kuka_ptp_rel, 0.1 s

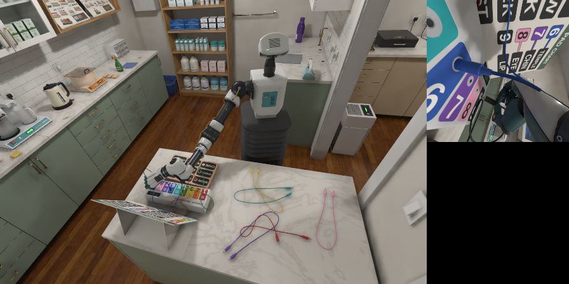R joints 43 36 42 -36 -56 5, 482 -738 980, -43 -74 -52, 86 -51 1, 0, tips 17 38 107, 19 53 110, 7 45 63, -11 43 55, -22 42 50. Torso joints 366. Base. Camera 1171 -269 1898, -73 -7 -68, -2 100 -9

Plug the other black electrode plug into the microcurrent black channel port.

PTP_REL {A1 -0.20, A2 -0.21, A3 0.20, A4 -0.76, A5 -0.05, A6 0.05}
SET_thumb({thumb_x 0.4, thumb_y 1.2, thumb_z -1.1})
SET_index({index_x 0.4, index_y -1.1, index_z -1.1})
